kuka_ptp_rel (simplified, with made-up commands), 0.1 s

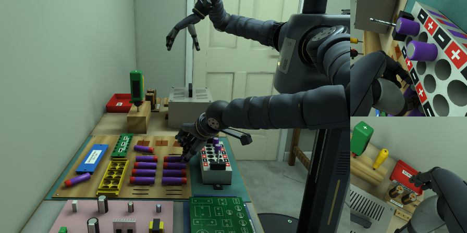R joints 100 47 -71 121 -106 98 -110, 484 -156 287, 0 0 -100, 100 0 0, 96, tips 15 -12 123, 21 106 124, 4 106 125, -13 107 122, -28 104 102. L joints 53 80 -77 118 94 -29 -72, 463 273 15, 50 3 -87, -5 100 0, 11, tips 15 -28 124, 15 -65 126, 7 -43 74, -10 -40 66, -21 -39 59. Torso joints 688. Base. Camera 443 1026 430, 6 -93 -35, -100 -6 1

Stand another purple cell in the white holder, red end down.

L: GRIP(3.5)
